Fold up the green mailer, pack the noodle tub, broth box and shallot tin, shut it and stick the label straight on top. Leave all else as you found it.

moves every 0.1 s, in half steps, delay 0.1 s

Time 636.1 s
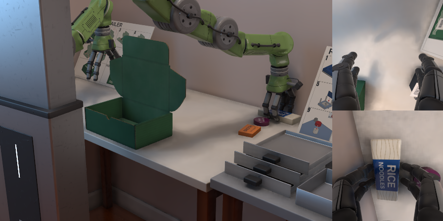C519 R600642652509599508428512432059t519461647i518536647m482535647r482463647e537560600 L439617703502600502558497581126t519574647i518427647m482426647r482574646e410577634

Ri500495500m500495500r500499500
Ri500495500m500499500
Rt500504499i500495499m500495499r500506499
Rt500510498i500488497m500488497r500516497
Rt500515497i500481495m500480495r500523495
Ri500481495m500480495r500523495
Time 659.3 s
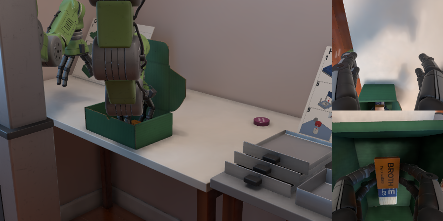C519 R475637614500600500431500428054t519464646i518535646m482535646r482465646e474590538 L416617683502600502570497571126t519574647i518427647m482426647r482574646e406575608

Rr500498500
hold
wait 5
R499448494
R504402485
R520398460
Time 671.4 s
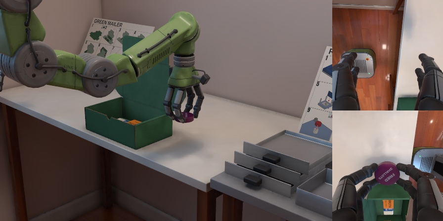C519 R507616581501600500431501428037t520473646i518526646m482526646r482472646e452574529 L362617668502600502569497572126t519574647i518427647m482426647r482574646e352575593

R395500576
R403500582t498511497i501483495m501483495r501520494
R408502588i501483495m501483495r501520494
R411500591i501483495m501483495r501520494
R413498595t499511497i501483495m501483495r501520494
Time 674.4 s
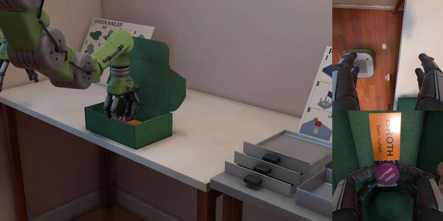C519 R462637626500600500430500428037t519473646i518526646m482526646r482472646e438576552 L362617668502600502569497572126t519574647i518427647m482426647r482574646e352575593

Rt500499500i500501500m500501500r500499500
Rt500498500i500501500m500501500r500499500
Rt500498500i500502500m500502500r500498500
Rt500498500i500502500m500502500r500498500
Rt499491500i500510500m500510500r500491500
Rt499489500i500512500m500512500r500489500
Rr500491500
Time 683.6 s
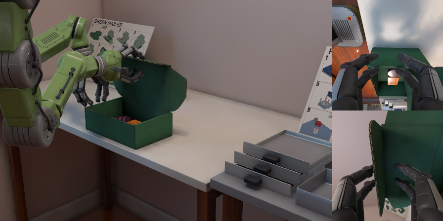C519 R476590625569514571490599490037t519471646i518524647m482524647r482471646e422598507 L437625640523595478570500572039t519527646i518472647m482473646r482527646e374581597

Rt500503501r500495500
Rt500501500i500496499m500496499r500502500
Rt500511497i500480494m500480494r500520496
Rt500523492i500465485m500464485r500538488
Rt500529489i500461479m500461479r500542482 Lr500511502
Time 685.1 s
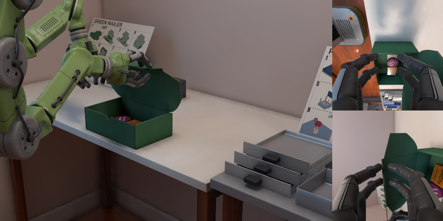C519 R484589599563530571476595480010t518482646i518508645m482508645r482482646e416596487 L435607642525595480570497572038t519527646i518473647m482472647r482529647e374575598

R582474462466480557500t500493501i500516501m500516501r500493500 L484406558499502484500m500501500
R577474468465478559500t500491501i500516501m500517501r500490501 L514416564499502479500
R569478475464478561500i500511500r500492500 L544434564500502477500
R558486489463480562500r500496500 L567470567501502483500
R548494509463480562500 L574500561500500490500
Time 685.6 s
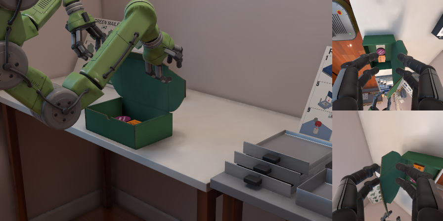C519 R504585591517577562438557446037t518473647i518526646m482526647r482473647e443583516 L441586660541589478569485570038t519527646i518473647m482473647r482527646e378563614

R544506538465482559500 L548510536
R543512563468484551500 L516504512502498497500
R530512553477488537500
R511504526488494519500
hold
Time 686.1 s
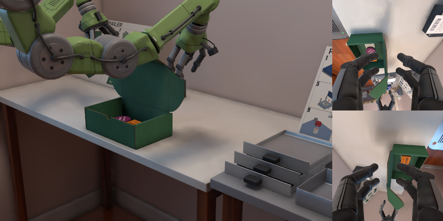C519 R513587601477588542432516429038t518473647i518527646m482527647r482473647e468561533 L448588665543588479569484571038t519527646i518473647m482473647r482527646e382562618

hold
L498498496
hold
R500502500
R499504502 L500504500
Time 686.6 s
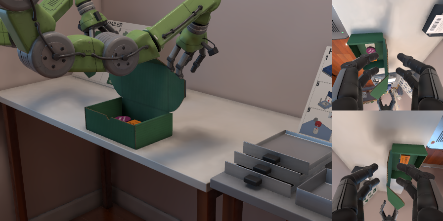C519 R513588601477588542431516429038t518473647i518527646m482527647r482473647e468561533 L447587665543588479569483571038t519527646i518473647m482473647r482527646e382562618

hold
L498500499
hold
hold
R491518506t500504500i500498500m500497500r500503500 L504518491t500498500i500503500m500503500r500497500
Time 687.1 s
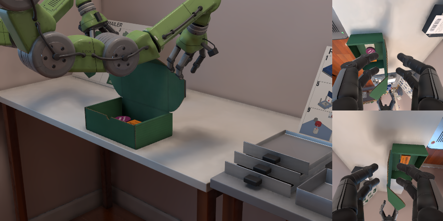C519 R513588602477588542431517429038t518473647i518527646m482527647r482473647e468561533 L448588665543588479569483571038t519527646i518473647m482473647r482527646e382562618

R484536511501500498500t500505499i500495499m500494499r500506499 L511536486t500496500i500505500m500505500r500495500
R485540513t500516495i500478493m500478493r500522493 L514540485i500505500m500505500
R488532513t500504500i500497500m500496500r500503500 L513532490t500496500i500505500m500505500r500495500
R491522508t500502501i500499502m500498502r500502502 L510522493t500496500i500505500m500505500r500495500
R494512505t500500502i500502503m500502503r500498503 L506512495501500498500t500496500i500505500m500505500r500495500
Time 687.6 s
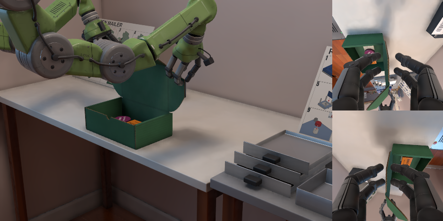C519 R510596605478588543432517429017t518483645i518516644m482515644r482485644e466566533 L451596663543588479569484571028t519523646i518479647m482479647r482522646e382566616

R497504500t500503501i500498501m500498501r500502501 Lt500496500i500505500m500505500r500495500
R498500499t500504500i500496500m500495500r500505500 Lt500496500i500505500m500505500r500495500
Rt500505500i500496500m500495500r500505500 Lt500496500i500505500m500505500r500495500
Rt500505500i500496500m500495500r500505500 Lt500496500i500505500m500505500r500495500
Rt500505500i500496500m500495500r500505500 Lt500496500i500505500m500505500r500495500
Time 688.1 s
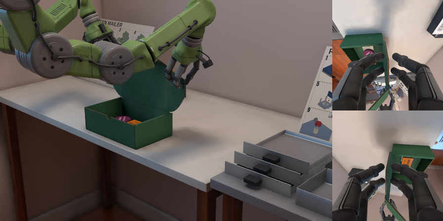C519 R510597606478588543431517429010t518488646i518514646m482512647r482488647e465567534 L451597662543588479569483571013t519516646i518487647m482487647r482514647e382567615

R497498498500504500500t500505500i500496500m500495500r500505500 L497498498500496500500t500496500i500505500m500505500r500495500
R492498491500520503500t500505500i500496500m500495500r500505500 L492498491497480500500t500496500i500505500m500505500r500495500
R484500485502538507500t500505500i500496500m500495500r500500499 L486500482494462498500t500496500i500505500m500506500r500495500
R478500483503548510500t499500500i500496500m500499500r500499500 L485500476492452497500t500496500i500505500m500505500r500495500
R477500485503550510500t500500499i500495500 L485498476491450496500t500500501i500502499m500502499r500499499
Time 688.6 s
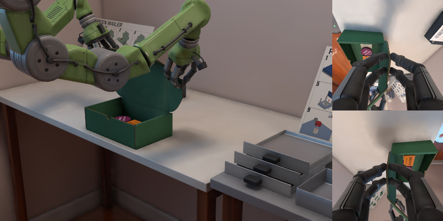C519 R507597604485587548416515447001t518492647i518509647m482509648r482491646e460572530 L450597660548587487550485585002t519511647i518493647m482492648r482509647e379573610

R477500490501550508500t500500499i500495500 L490500477490450497500t500488494i500518490m500520489r500481490
R478500493501550508500t500516493i500484492m500480490r500517492 L493500477491450498500t500475485i500533477m500536475r500466477
R476502495501550508500t500529483i500469478m500463476r500534478 L497500475493450500500t500466476i500540466m500546461r500457465
R475500496501552508500t500538474i500460465m500453462r500542466 L499500474491450498500i500538468m500545462r500458466
R472500497502552507500t500536475m500455463r500540467 L499500472492450497500t500468478i500538469m500544464
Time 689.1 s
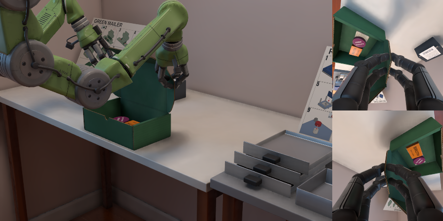C519 R502598602503586552401509490000t518492647i518504645m482507647r482494645e449580524 L448598655552586504507491599000t519509646i518498644m482494646r482506646e374582599

R471500498504550505500i500461467r500540468 L499500472495450496500t500469479
R468502499506550505500t500535476m500456464 L500500470496450495500
R468504499508550503500 L500502470498450493500
R467504500508550503500 L501504468499450492500
R468504503509550502500 L503504470499450492500
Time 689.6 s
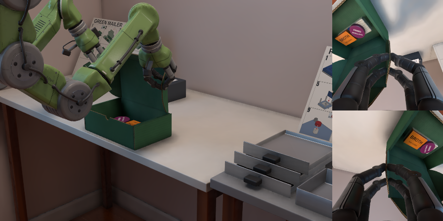C519 R496598601521584550405505532000t519493646i518504645m482506646r482494645e440585521 L448598649549584523466494594000t519509645i518497644m482494646r482506646e371587590

R471506505509550502500 L506504469497450490500
R471508505509548502500 L506506469498452489500
R469512501515542497500e484508498 L501512468504458485500e468502453
R466520492523536490500 L495520466511464478500
R462532481530526480500 L485530463520472470500
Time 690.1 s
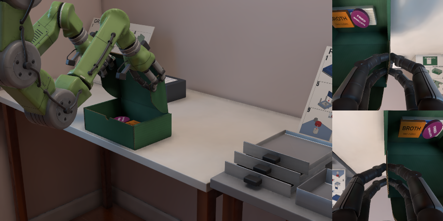C519 R489600601545577546429500571000t519493646i518505645m482506646r482494645e429591514 L448600642544577546428500569000t519509645i518497644m482494646r482506645e363590576

R461540475535518474500 L478540460528482466500
R465548473537508471500 L474546465532492464500
R471554473537500465500 L473552469537500465500
R477558475535496464500 L475558476538504466500
R480560477533496463500 L477558480538504466500
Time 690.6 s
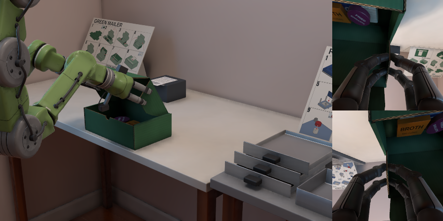C519 R482610595567543561434495575000t518493646i518505645m482506646r482494645e416596485 L441610634559543568423505564000t519509645i518497644m482494646r482506645e335596561

R486558482530496467500 L482556484535504471500
R488552489526496472500 L488550489530504477500
R490546493521496476500 L493544490525504481500e487510498
R492532497511496486500 L498530493516504489500e494510501
R496516499504498495500 L501514496e500506500
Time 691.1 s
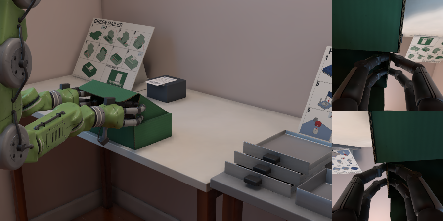C519 R479620592571512569431495572000t518494646i518505645m482506646r482494645e414597476 L438620631567513573426505567000t519509645i518497644m482494646r482506645e326597559

Ri500459466r500540469 Le502500501
hold
Rt500526484i500466477m500465476r500532479 L501504498t500476485i500531479m500535475r500466477
Rt500510496i500487494m500486494r500512495 Lt500491496i500512494m500514493r500487494
Rt500499500i500501500m500500501r500500501 Lt500501500i500500501m500500501r500500501
Rt500499500m500501500r500499500 Lt500501500i500499500m500499500r500501500
Rt500499499i500501499m500501499r500499499 Lt500501500i500499500m500498500
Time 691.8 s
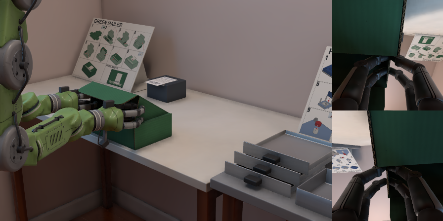C519 R479620592571511569431495572000t518492647i518507646m482507647r482493646e414597476 L438620631567512573426505567000t519510646i518496645m482494646r482508646e326597559

Rt500499499i500502499m500502499r500499499 L502504501500500500500t500501499i500498499m500498499r500500499
Rt500496499i500506500m500507499r500495499 Lt500505499i500492499m500493499r500506499
Rt500488500i500512501m500513500r500487501 Lt500512500i500485501m500487500r500512500
Rt500486500i500512501r500486501 Lt500513501r500514500
Rt500487500 Lt500511501r500508501
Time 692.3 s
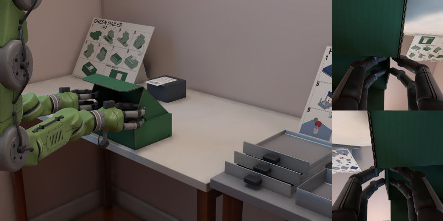C519 R479621592571512569431495572010t518486646i518513646m482513646r482486645e414597476 L439621631567512573426505567013t519517646i518489645m482487646r482514646e326597559

Rt500495499r500498500 Lt500501501i500496501r500502501
Rt500502500r500501500 Lt500496500r500499500
hold
Rt500503501 Lt500497500i500499500
hold
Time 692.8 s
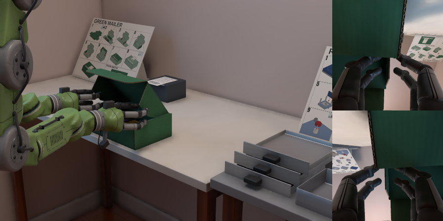C519 R479621592571512569431495572028t518477646i518521646m482521647r482478646e414597476 L439621631567512573426505567027t519523647i518480647m482479646r482521646e326597559

Rt500501500
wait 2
R497498498 L498498496
R485494483 L485494483
R471488468497500500500t500497500i500504500m500503500r500497500 L469488471500500503500t500503500i500497500m500497500r500503500
R469482451480498500500t500493500i500508500m500507500r500493500 L451482468497502520500t500507500i500493500m500493500r500507500
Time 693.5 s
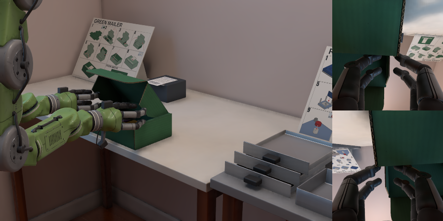C519 R476620589571513569431496572027t518478646i518522646m482522647r482478646e414596472 L436620628567513573426504567027t519522647i518479647m482479646r482522646e322595559

R475480441462496501500i500507500m500507500 L441480472493504540500t500506500
R488476446452494501500 L449480481490506550500
R507474465450488497500 L470484497488510552500
R522470481450484492500 L487488510488514552500
R528462489447480490500 L495490516486520555500
